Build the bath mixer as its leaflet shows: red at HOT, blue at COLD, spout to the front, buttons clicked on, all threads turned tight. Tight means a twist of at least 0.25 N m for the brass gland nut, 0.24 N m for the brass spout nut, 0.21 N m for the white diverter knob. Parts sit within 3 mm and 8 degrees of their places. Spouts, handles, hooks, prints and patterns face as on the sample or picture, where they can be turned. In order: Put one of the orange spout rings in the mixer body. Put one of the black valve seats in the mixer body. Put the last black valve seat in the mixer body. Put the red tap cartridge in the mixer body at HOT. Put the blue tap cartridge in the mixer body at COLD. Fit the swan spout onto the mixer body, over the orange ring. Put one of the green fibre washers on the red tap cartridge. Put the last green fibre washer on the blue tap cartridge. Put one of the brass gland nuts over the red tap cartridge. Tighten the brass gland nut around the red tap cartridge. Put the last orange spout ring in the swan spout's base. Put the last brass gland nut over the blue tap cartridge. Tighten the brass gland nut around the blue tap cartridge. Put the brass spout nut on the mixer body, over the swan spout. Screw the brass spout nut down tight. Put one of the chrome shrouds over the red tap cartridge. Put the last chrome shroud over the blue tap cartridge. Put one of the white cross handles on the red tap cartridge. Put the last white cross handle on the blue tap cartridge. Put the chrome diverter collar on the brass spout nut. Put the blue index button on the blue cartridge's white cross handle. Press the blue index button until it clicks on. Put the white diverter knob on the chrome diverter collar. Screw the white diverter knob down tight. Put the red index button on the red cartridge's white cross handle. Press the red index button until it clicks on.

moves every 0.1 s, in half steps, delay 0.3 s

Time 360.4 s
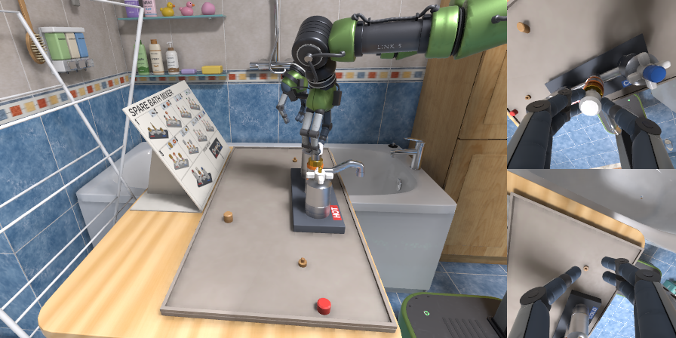C526 R532564489500600500593500536030t500476646i512523647m488523646e630499466 L536561412493600494577510564019t500519644i512483645m488482646e603487368

L501494491499666498500
L501494491497666499500
L499494492498668501500
L497494493498668501500
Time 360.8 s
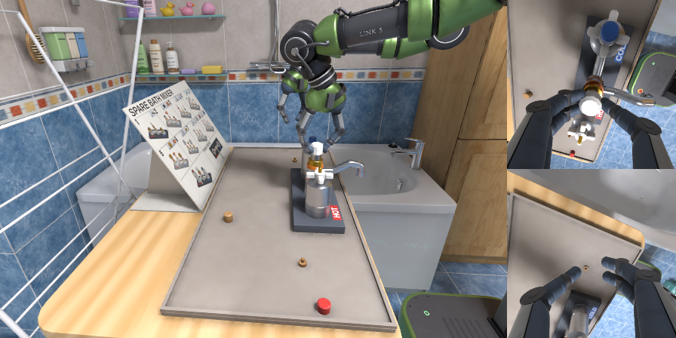C526 R532564489500600500593500536030t500476646i512523647m488523646e630499466 L536561412491600502598509483019t500519644i512484645m488482646e596477375

L497494493498668501500
L495494493499668503500
L496494495497668503500
L494494496498668505500
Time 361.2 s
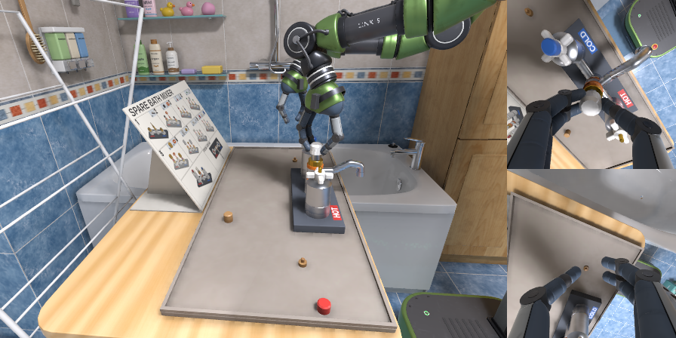C526 R532564489500600500593500536030t500476646i512523647m488523646e630499466 L536561412497600509551510414019t500519644i512483645m488482646e599478378

L495494498498668505500
L495494498500668504500
L496494500500668504500
L496494501500666504500
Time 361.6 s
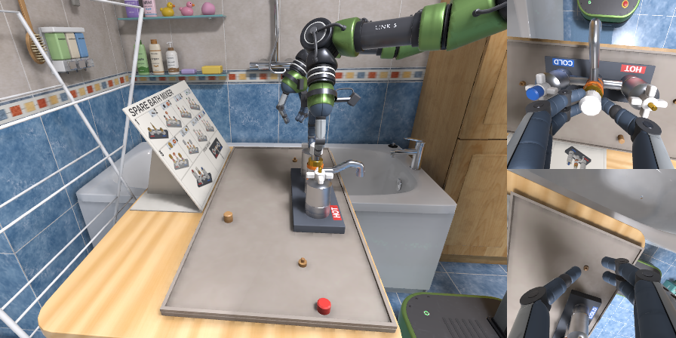C526 R532564489500600500593500536030t500476646i512523647m488523646e630499466 L535561412504599509467510406019t500519644i512483645m488482646e610488375

L498494501500666504500
L498494501501664504500
L499494503501656504500
L499494503502618506500
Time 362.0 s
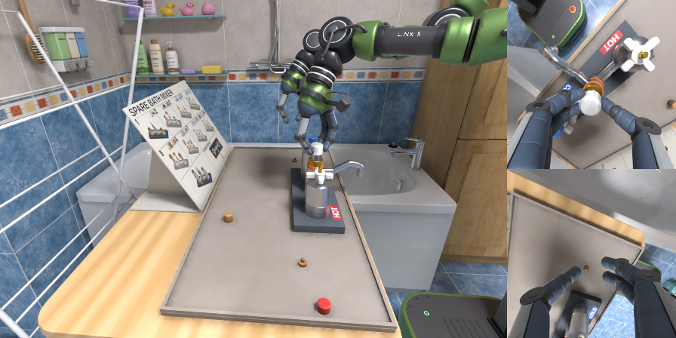C526 R531564488500600500593500536030t500476646i512523647m488523646e630499466 L535561412510599503407511464019t500519644i512483645m488482646e618496368

L498494501502572506500
hold
Lt500477489i500517493
hold
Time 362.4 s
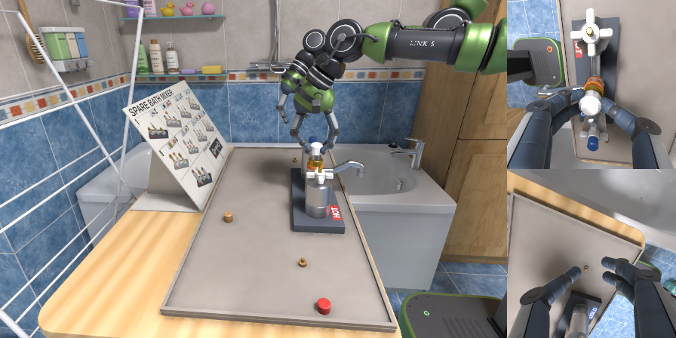C526 R531564489500600500593500536030t500476646i512523647m488523646e630499466 L535561412509600497405510531019t500519644i512483645m488482646e621499364

hold
hold
L499494498500494500500t500481492i500513495m500516494
L499494498500486500500t500493497i500505498m500507498
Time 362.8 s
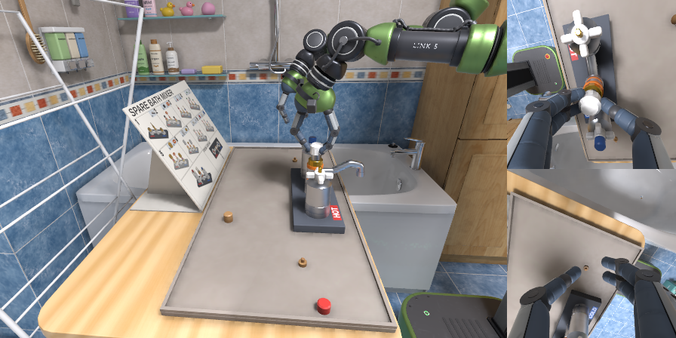C526 R532564489500600500593500536030t500476646i512523647m488523646e630499466 L535561412508600497407509536019t500519644i512483645m488482646e621499363

L499494498500464500500t500501500i500499500m500499500
L501494497500438500500t500502500i500498500m500499500
L503496497500402500500t500503500i500498500m500498500
L503498497500370500500t500504500i500497500m500498500
L503498497498348501500
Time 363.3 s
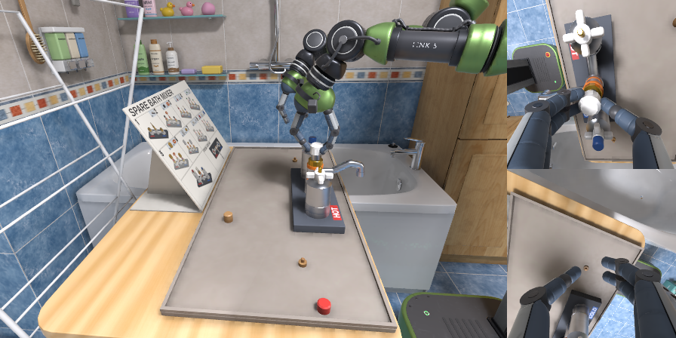C526 R532564489500600500593500536030t500476646i512523647m488523646e630499466 L535561412509600498404509528023t500520644i512481646m488479647e621499364

L500498496498336501500
L502498493496332501500i500498500m500498500
L502498493496332501500t500501501i500498500m500498500
L502496493496332501500i500498500m500498500
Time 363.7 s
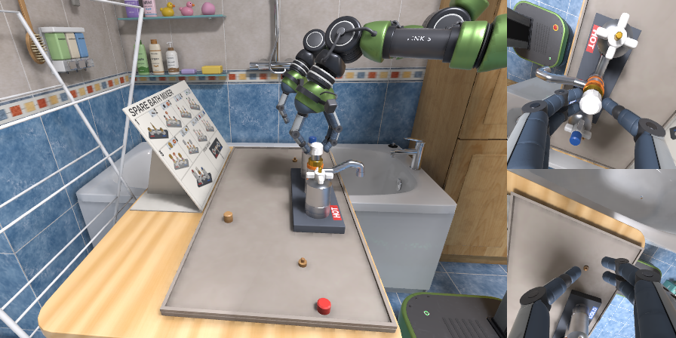C526 R532564489500600500593500536030t500476646i512523647m488523646e630499466 L535561412510599504407511465029t500524644i512478646m488477647e618496369

L504496494496332501500t500501501
L504496494496332501500t500501501
L505496496497332499500t500501500i500499500
L505496496497332499500
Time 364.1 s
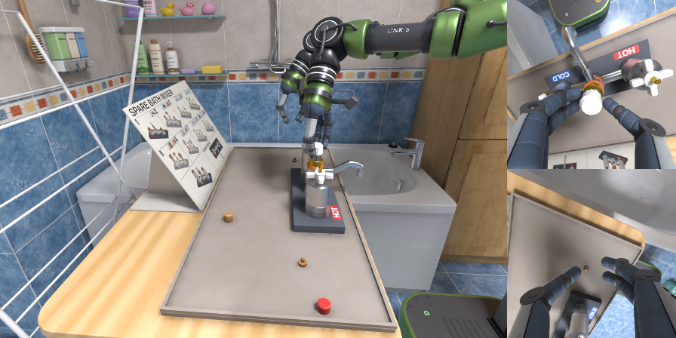C526 R532564489500600500593500536030t500476646i512523647m488523646e630499466 L535561412504599510468510406033t500525645i512476646m488475647e608487376

L507494495499332498500
L507494495499332498500
L507496495499332498500
L506496498499332496500
